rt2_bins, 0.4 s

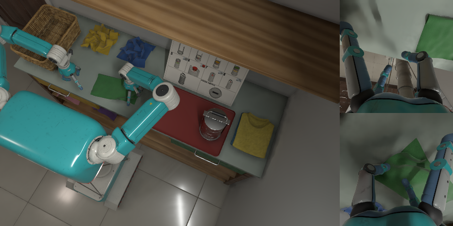R 434 -143 26, 1 0 -100, -14 99 0, 40, tips 0 -26 123, 96 0 109, 0 27 123, -96 0 109. L 345 167 107, 0 0 -100, 87 -50 0, 35, tips 0 24 123, 95 0 109, 0 -24 123, -95 0 109. Base. Camera -44 -583 1330, 31 14 -94, 40 -92 0

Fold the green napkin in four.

0 127 129 119 128 128 127 174 128 128 128 128 128 128 128 128 128 128 128 128 128 128 128 128 128 128 184 128 128 128 128 128 128 128 128 128 128 128 128 128 128 128
